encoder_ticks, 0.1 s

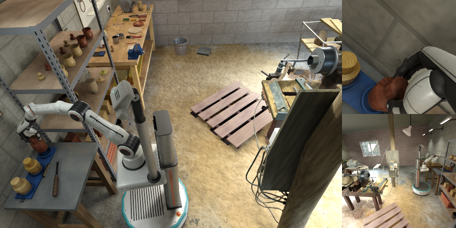R joints 27 42 66 5 49 -44, 779 -286 196, -6 2 -100, 99 -9 -6, 47, tips 22 30 177, 34 99 178, 9 98 178, -15 61 79, -31 60 72. Torso joints 574. Base. Camera -124 817 1387, -8 -69 -72, -98 17 -5
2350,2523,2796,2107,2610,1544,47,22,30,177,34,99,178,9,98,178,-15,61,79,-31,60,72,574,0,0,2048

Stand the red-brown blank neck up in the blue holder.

2349,2521,2810,2119,2588,1544,32,25,60,169,31,82,174,9,86,174,-15,61,79,-31,60,72,574,0,0,2048
